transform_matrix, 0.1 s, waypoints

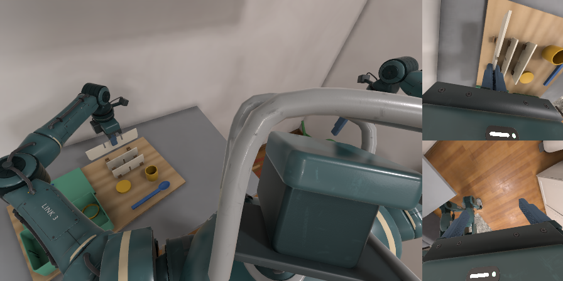R 330 -454 276, 0 0 -100, 0 -100 0, 110. L 559 317 105, 0 0 -100, -87 -49 0, 3. Base. Camera -34 143 725, 64 -22 -74, -24 -97 9
right matrix: 1.000 0.000 0.000 0.330 0.000 -1.000 0.000 -0.454 0.000 0.000 -1.000 0.276; gripper: 0.110
left matrix: 0.489 -0.872 -0.005 0.559 -0.872 -0.489 0.001 0.317 -0.003 0.004 -1.000 0.105; gripper: 0.003
base: 0.000 0.000 0.000

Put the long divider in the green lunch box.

right matrix: 1.000 0.000 0.000 0.330 0.000 -1.000 0.000 -0.453 0.000 0.000 -1.000 0.276
left matrix: 0.502 -0.865 -0.004 0.523 -0.865 -0.502 0.000 0.336 -0.002 0.004 -1.000 0.125; gripper: 0.000
base: 0.000 0.000 -0.001
